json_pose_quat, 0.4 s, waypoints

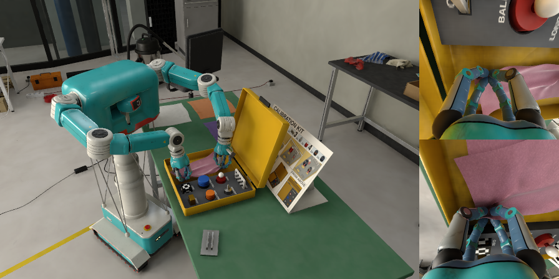R 517 -47 27, 13 6 -99, 94 30 15, 12, tips 0 -13 123, 12 0 123, 0 12 123, -12 0 123. L 602 121 29, 2 -15 -99, 31 -94 15, 4, tips 0 9 121, 10 0 122, 0 -9 121, -5 0 119. Base. Camera 1292 -799 952, -53 64 -56, 77 63 -1
{"right": {"position": [0.517, -0.047, 0.027], "rotation": [0.035, 0.587, 0.806, 0.065], "gripper": 0.012, "thumb": [0.000, -0.013, 0.123], "index": [0.012, 0.000, 0.123], "middle": [0.000, 0.012, 0.123], "ring": [-0.012, 0.000, 0.123]}, "left": {"position": [0.602, 0.121, 0.029], "rotation": [0.074, 0.985, 0.155, -0.002], "gripper": 0.004, "thumb": [0.000, 0.009, 0.121], "index": [0.010, 0.000, 0.122], "middle": [0.000, -0.009, 0.121], "ring": [-0.005, 0.000, 0.119]}, "base": [0.000, 0.000, 0.000]}

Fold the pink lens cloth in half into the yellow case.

{"right": {"position": [0.518, -0.047, 0.027], "gripper": 0.020, "thumb": [0.000, -0.017, 0.123], "index": [0.018, 0.000, 0.124], "middle": [0.000, 0.017, 0.123], "ring": [-0.017, 0.000, 0.123]}, "left": {"position": [0.602, 0.120, 0.030], "gripper": 0.020, "thumb": [0.000, 0.017, 0.123], "index": [0.017, 0.000, 0.123], "middle": [0.000, -0.017, 0.123], "ring": [-0.017, 0.000, 0.123]}}
